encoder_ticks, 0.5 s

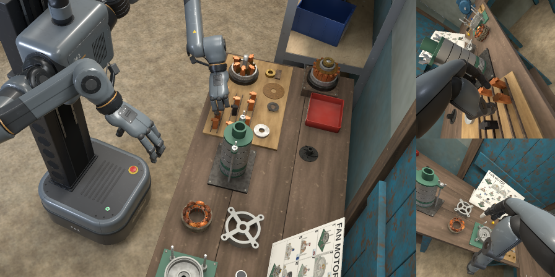R joints 39 101 0 128 96 -86 48, 478 -288 1185, 0 0 -100, 100 0 0, 96, tips 17 -13 122, 29 106 123, 6 107 125, -18 107 121. L joints 91 85 -108 128 74 -21 -2, 538 156 888, 25 5 -97, -38 93 -5, 17, tips 17 -23 124, 26 -70 125, 6 -44 75, -13 -40 67. Torso joints 591. Base. Camera 879 -875 2143, -21 56 -80, 91 41 5
2492,3198,2046,3502,3144,1070,2596,96,17,-13,122,29,106,123,6,107,125,-18,107,121,3083,3012,822,3505,2884,1813,2028,17,17,-23,124,26,-70,125,6,-44,75,-13,-40,67,591,0,0,2048

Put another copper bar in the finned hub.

2498,3196,2041,3500,3144,1069,2596,96,17,-13,122,29,106,124,6,107,125,-18,107,121,3062,2999,816,3492,2856,1831,2036,11,17,-28,124,26,-66,125,6,-44,75,-13,-40,66,590,0,0,2048
